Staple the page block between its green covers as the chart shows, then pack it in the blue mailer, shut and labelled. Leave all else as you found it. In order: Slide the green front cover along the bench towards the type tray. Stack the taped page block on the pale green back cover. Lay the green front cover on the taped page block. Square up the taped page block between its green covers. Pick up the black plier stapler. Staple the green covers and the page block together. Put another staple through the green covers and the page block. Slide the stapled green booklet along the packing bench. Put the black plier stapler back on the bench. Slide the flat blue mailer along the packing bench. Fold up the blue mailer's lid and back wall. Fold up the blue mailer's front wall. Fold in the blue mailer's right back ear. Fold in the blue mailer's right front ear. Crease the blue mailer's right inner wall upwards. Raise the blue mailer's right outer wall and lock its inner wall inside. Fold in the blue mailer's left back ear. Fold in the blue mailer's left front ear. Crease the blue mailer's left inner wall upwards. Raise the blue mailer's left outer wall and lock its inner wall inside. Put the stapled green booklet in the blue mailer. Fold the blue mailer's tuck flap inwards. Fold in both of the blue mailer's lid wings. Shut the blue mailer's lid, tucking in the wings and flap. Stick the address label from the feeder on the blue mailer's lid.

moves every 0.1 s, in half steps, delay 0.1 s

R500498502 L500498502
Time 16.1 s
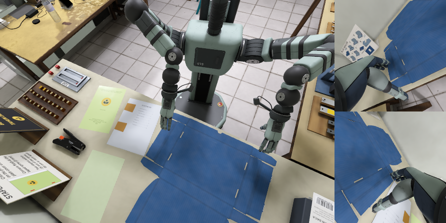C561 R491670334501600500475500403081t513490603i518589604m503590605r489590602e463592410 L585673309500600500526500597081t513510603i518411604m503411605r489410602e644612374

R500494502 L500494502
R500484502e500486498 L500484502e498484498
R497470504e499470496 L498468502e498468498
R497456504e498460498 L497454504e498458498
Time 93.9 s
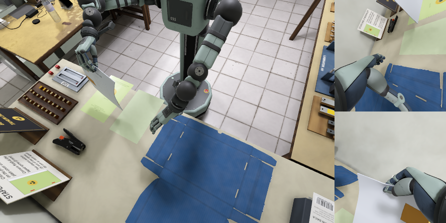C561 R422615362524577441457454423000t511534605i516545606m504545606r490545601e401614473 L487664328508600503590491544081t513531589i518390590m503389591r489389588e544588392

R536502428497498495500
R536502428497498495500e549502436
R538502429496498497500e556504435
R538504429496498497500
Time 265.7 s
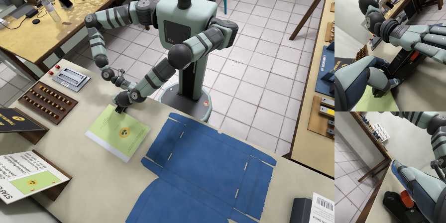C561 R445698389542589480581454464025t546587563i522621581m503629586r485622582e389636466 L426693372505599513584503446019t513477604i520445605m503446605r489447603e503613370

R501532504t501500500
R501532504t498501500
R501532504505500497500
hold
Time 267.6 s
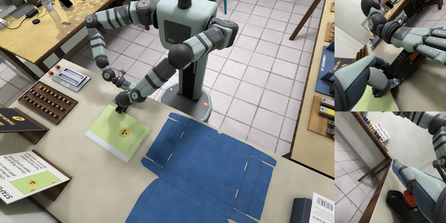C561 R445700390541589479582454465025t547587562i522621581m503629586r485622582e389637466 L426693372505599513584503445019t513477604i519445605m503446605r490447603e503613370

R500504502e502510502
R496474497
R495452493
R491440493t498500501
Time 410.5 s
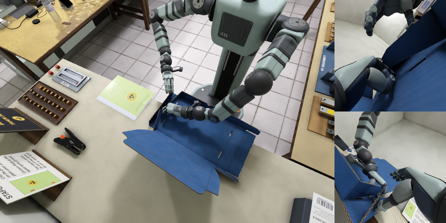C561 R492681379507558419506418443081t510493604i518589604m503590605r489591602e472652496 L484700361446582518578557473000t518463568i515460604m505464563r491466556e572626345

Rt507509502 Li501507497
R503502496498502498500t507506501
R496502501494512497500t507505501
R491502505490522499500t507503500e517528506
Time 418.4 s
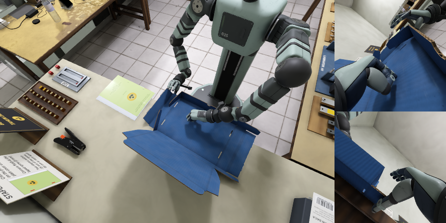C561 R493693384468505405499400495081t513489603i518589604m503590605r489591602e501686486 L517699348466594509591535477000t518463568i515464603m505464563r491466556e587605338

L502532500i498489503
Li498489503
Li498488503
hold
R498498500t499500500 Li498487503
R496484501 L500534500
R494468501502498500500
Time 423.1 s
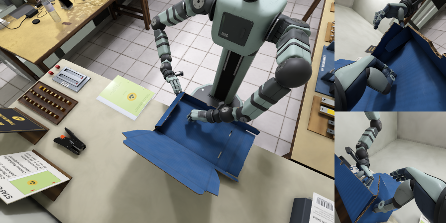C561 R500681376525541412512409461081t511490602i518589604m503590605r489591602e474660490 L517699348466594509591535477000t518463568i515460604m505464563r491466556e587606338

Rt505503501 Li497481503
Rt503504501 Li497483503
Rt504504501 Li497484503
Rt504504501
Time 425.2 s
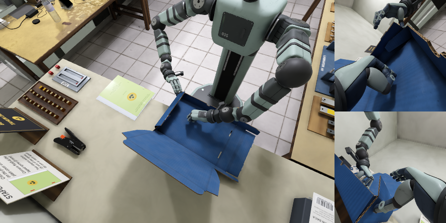C561 R501681376525540412512409461081t510490602i518587604m503589605r489590602e474660490 L517700348466594509591535477000t518463568i514460605m505464563r491466556e587606337

R497520504487490494500t503507502m500494500r500495500
R498520502485488492500t502503501m500499500r500494500
R498520498497490495500t503505501i500497500m500499500r500492500
R501518492514492504500r500492500
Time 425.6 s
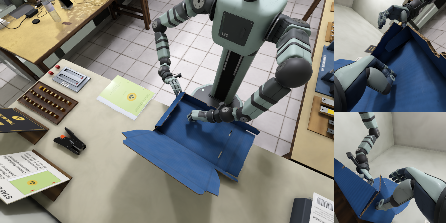C561 R500684378534533412513406470072t509497604i518579605m503584605r490580602e475663488 L517700348466594509591535477000t518463568i514460605m505464563r491466556e587606337

R503516490525492510500t504504501i500497501m500498501
R504516488529492510500t504504501i500498501r500497500 Li497482503
R503516490529492510500i500498500m500498500
R503516490531492512500e486476496 Li497481503
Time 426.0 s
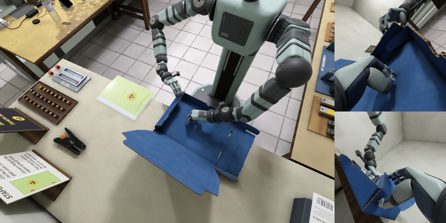C561 R501685377535549420521413456066t509500605i518577606m503582606r490575602e472657488 L517700348466594509591535477000t518463568i514460605m505464563r491466556e587606337

R505516491530490514500
R503516490530490514500r500499500
R503516492531490512500
R503514494526488514500
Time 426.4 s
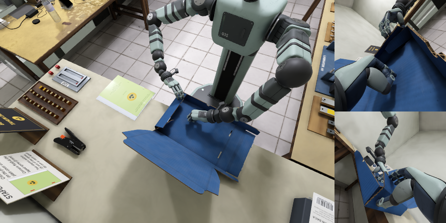C561 R502688376534568435533427440065t510501605i518577605m503581605r490574602e469651486 L517700348466594509591535477000t518463568i514460605m505464563r491466556e587606337

R501514494524486514500
R501512494524486514500i500497501
R501512496524486514500t501501500
R501512496522486513500
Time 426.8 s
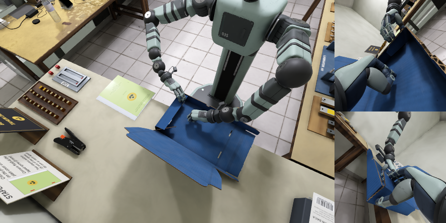C561 R503690375532582452546442432065t512502605i517578605m503581605r490574602e466646481 L517700348466594509591535477000t518463568i514460605m505464563r491466556e587606337

R501512496518486515500
R500514498516486512500i501497500m500499500 Li497481503
R502512498511492508500 L498534502
R498506498506498503500
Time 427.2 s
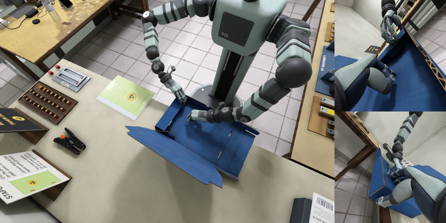C561 R503691375528589465557455431064t513503605i517577605m503581605r489574602e464643475 L517700348466594509591535477000t518463568i514457605m505464563r491466556e587606337

R498506500 Li497484502
Li498486502
R496502499500500500500
hold
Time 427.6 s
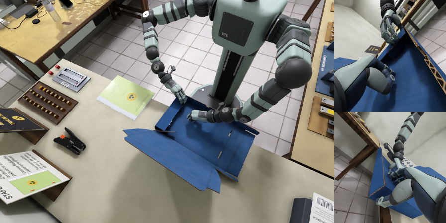C561 R503691375527590466557456431064t513503605i517577605m503580605r489575602e464642474 L517700348465593509591536477000t518463568i513454606m505464563r491466556e587606337

Li498489502
hold
Li498490501
Li499492501
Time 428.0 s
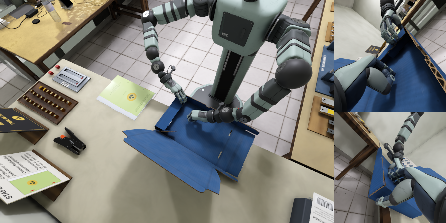C561 R503691375527590466557456431064t513503605i517577605m503580605r490574602e464642474 L517700348465593509591536477000t518463568i513453606m505464563r491466556e587606337

R498506498 Li499494501
R497510495504498501500 L500534502i499495501
Li499496501
R496508497 Li499497501
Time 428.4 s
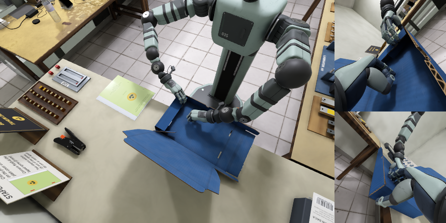C561 R503692375527591467558458431063t513503605i518577605m503580605r490575602e464642473 L517700348465593509590536477000t518463568i513453606m505464563r491466556e587606337

hold
Li499497501
Li499498501
hold
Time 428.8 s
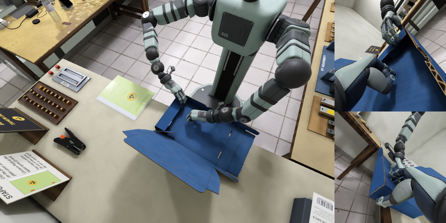C561 R503692375527591467558458431063t513503605i518577605m503580605r490575602e464642472 L516700348465593509590536478000t518463568i514454606m505464563r491466556e587606337

hold
Li500498500
L502536502i500499500
Li500501500
R498506498502500500500
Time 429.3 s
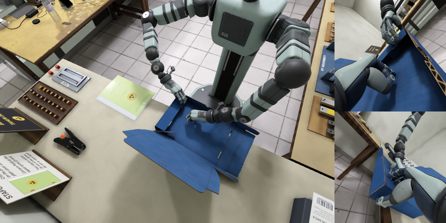C561 R503692375527591467558457431063t513503605i518577605m503580605r490575602e464642472 L516700348465593509590536477000t518463568i514456606m505464563r491466556e587606337

hold
L506536501i500501500
Li500502499
hold
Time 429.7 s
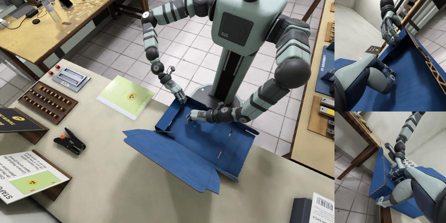C561 R503692375527591468559458431063t513503605i518577605m503580605r490575602e464642472 L516700348465593509590536477000t518463568i514456606m505464563r491466556e587606337

Li500503499
Li500502500
Li500503499
Li501504499
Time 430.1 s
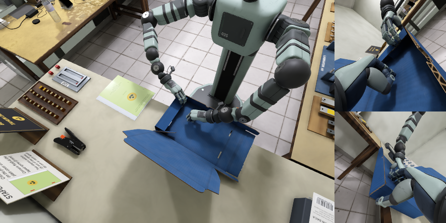C561 R503692375527591468559458431063t513503605i518577605m503580605r490575602e464642472 L516700348465593509590536477000t518463568i514457606m505464563r491466556e587606337

Li501505498
hold
Li501505498
Li501506498
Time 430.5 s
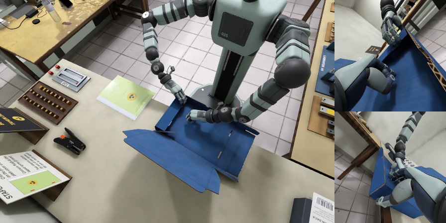C561 R503692375527591468559458431063t513503605i518577605m503580605r490575602e464642472 L516700348465593509590536477000t518463568i514457605m505464563r491466556e587606338

hold
Li501506498
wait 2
Li501506498
hold
Li501507497
hold
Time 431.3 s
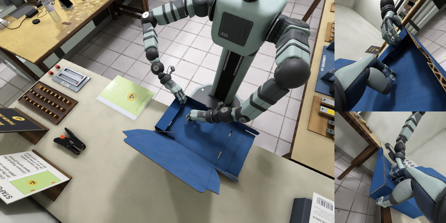C561 R503692375527591468559458431063t513503605i518577605m503580605r490575602e464642472 L516700348465593509590536478000t518463568i514458605m505464563r491466556e587606337

Li501508497
Li501506498
Li502508497
Li502509497
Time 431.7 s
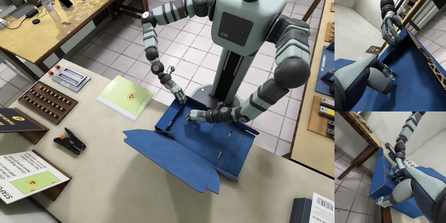C561 R503692375527591468559458431063t513503605i518577605m503580605r490575602e464642472 L516700348465593509590536477000t518463568i514458605m505464563r491466556e587606338

hold
hold
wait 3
Li500508497
hold
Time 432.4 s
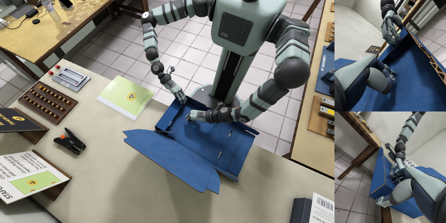C561 R503692375527591468559458431063t513503605i518577605m503580605r490575602e464642472 L515700348465593509590536478000t518463568i515459605m505464563r491466556e587606338

Li501509496
hold
hold
Li502510496
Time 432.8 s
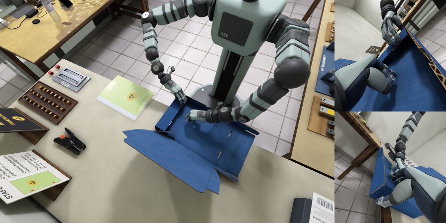C561 R503692375527591468559458431063t513503605i518577605m503580605r490575602e464642472 L515700348465593509590536478000t518463568i514459605m505464563r491466556e587606338

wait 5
Li501510496
hold
Li501511496
hold
hold
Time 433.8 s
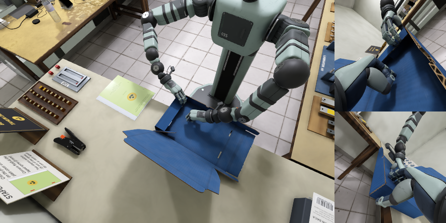C561 R503692375527591468559458431063t513503605i518577605m503580605r490575602e464642472 L515700348465593509590536478000t518463568i514460605m505464563r491466556e587606338

Li502510496
L514538500
hold
L514538502
hold
hold
Li501509496
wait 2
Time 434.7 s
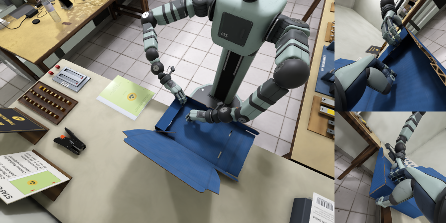C561 R503692375527591468559458431063t513503605i518577605m503580605r490575602e464642472 L515700348465593509590536478000t518463568i514459605m505464563r491466556e587606338

hold
hold
hold
Li502511496
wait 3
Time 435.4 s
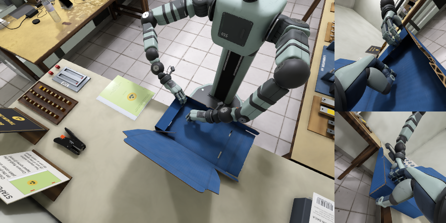C561 R503692375527591468559458431063t513503605i518577605m503580605r490575602e464642472 L515700348465593509590536478000t518463568i514459605m505464563r491466556e587606338

Li501510496
hold
hold
Li502511496
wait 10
Li502509496
hold
hold
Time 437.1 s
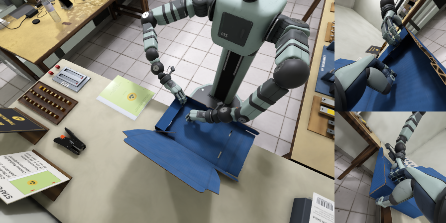C561 R503692375527591468559458431063t513503605i518576605m503580605r490575602e464642472 L515700348464593508590536478000t518463568i516460605m505464563r491466556e587606338

Li499508496
Li499509496
Li499508496
R498502498500500498500t500502500i500497500
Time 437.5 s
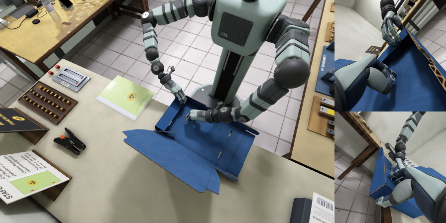C561 R503692375527591468559458431063t513503605i518576605m503580605r490575602e464642472 L515700348465593509590536478000t518463568i514459605m505464563r491466556e587606338

R496500497495498493500t500505500i500496500m500499500
R493498495489496490500 Li501509496
R493498495488496488500t500505500i500494500m500497500r500499500 Li501508496
R493496495488496488500t500504499m500496500r500499500
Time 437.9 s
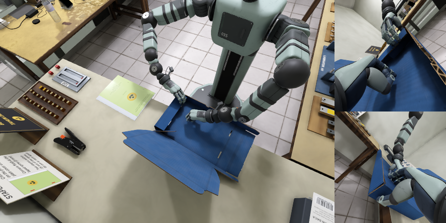C561 R502691375534587463558450435057t513507605i518574605m503579605r490574602e464643473 L515700348465593509590537477000t518463568i514459605m505464563r491466556e587606338

R491496495488496488500t500505499i500494500m500496500r500499500 Li501508497
R489494490488496488500t500506499m500496500r500499500 Li502510496
R487496480491498493500t500507500i499494500m500496500r500499500 Li500507497
R482500469t500508500i499494500m500496500r500499500 Li502510496
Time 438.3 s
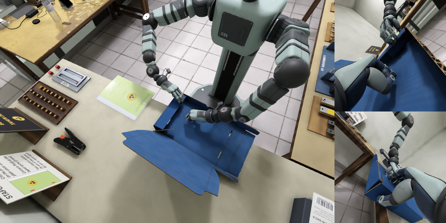C561 R500690374541581458556442441052t513508604i518571605m503575605r490573602e464644473 L515700348465593509590536477000t518463568i514459605m505464563r491466556e587606338

R479500465498500498500r500499500
R479500463498498498500t499506500r500499500
R481500463t499503500i500498500 Li501510496
R482500467t499502500
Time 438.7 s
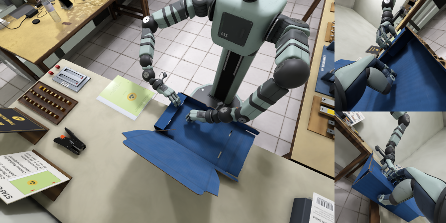C561 R496690367542580457555440443047t513510605i518567605m503572605r490572602e465645467 L515700348465593508590536478000t518463568i516460605m505464563r491466556e587606338

R489500478498500500500t499501500i500499500
Rt499500500m500501500
hold
Rt499500500
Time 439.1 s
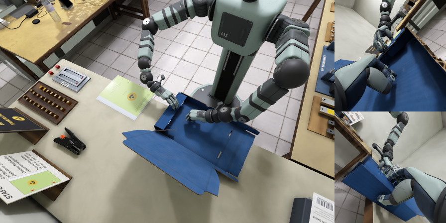C561 R494689364543579456555439443048t513509605i518567605m503572605r490572602e465645463 L515700348465593509590536477000t518463568i515460604m505464563r491466556e587606338

Ri499500500
hold
L512534500
L512516500
L512496500
Ri500499500 L510472501i501509496
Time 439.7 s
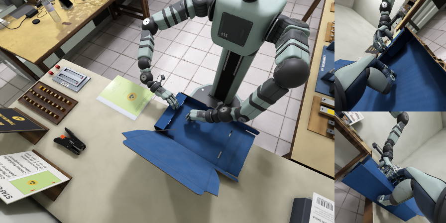C561 R494690364543579456555439443049t512509605i517568605m503572605r490572602e465645463 L516700348466594509591535477000t518463568i514460605m505464563r491466556e587605338

L506450501i501507496
L504440503i499497501
L506442499502498500500i499494502
Rt501500500 L517454480512490500500i498498501
